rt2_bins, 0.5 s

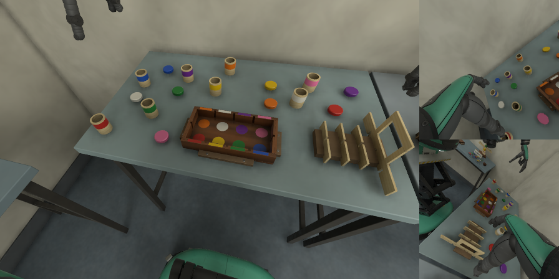R 494 -305 204, -1 1 -100, 0 100 1, 96, tips 15 -12 123, 24 105 124, 6 106 125, -10 40 67, -21 39 60. L 483 322 288, 0 0 -100, -100 0 0, 96, tips 15 12 123, 23 -106 124, 6 -106 125, -10 -40 66, -21 -39 60. Base. Camera 158 20 429, 56 18 -81, 24 -97 -5

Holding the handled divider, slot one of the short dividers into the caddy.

0 128 129 86 128 128 128 66 128 141 129 128 112 129 128 114 128 128 128 128 128 128 128 128 128 128 128 128 128 65 128 115 129 129 144 129 128 142 128 128 128 128 128 128 128 128 128 128
